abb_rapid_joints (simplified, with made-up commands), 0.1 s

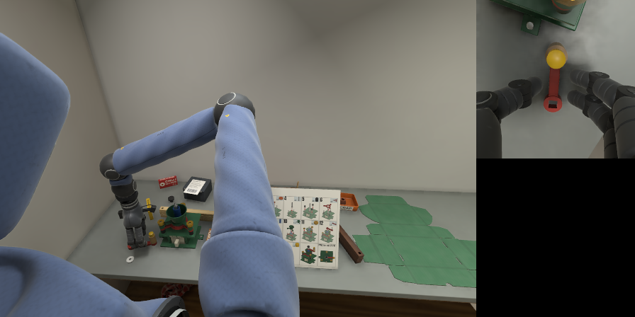R joints 103 -9 -111 103 -65 8 -1, 548 273 50, 0 0 -100, -93 -37 0, 33, tips 0 -28 177, 15 27 178, -15 27 178. Torso joints 683. Base. Camera 10 -239 798, 84 16 -51, 19 -98 -1
MoveAbsJ [103.4,-8.8,-110.8,102.6,-65.2,7.7,-0.7], v10, fine, tool0;
g_MoveTo 33.1;
Set_thumb [0.0,-28.5,176.6];
Set_index [15.2,27.1,177.8];
Set_middle [-15.2,27.0,177.7];
Set_torso [682.6];
Set_base [0.0,0.0,0.0];

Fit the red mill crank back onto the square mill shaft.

MoveAbsJ [103.2,-8.9,-110.9,102.5,-65.2,7.6,-0.8], v10, fine, tool0;
g_MoveTo 31.7;
Set_thumb [0.0,-26.0,176.7];
Set_index [15.2,25.1,177.8];
Set_middle [-15.2,25.0,177.8];
